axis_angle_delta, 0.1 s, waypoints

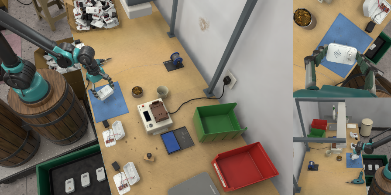R 596 -281 85, 10 -28 -96, -95 -31 0, 88. Camera 551 -955 1028, 22 48 -85, 90 -43 -1

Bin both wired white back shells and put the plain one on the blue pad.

position: -0.3 -1.1 -5.4; rotation: -0.93 0.21 -0.29 0.8; gripper: 8.5
